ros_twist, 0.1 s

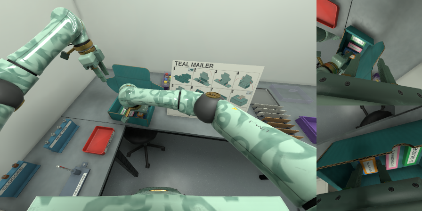R 504 98 34, 31 -8 -95, 23 97 0, 35. L 585 259 219, 2 -20 -98, 100 10 0, 44. Base. Head 0 50. Camera 136 0 530, 64 0 -77, 0 -100 0

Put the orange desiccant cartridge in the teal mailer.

right_twist: {linear: {x: 0.001, y: 0.001, z: -0.009}, angular: {x: 0.00, y: 0.00, z: 0.00}}
right_gripper: {position: 0.032}
left_twist: {linear: {x: 0.066, y: 0.061, z: -0.005}, angular: {x: -0.05, y: 0.01, z: -0.63}}
left_gripper: {position: 0.044}
cmd_vel: {linear: {x: 0.000, y: 0.000}, angular: {z: 0.00}}
head: {pan: 0.00, tilt: 0.00}
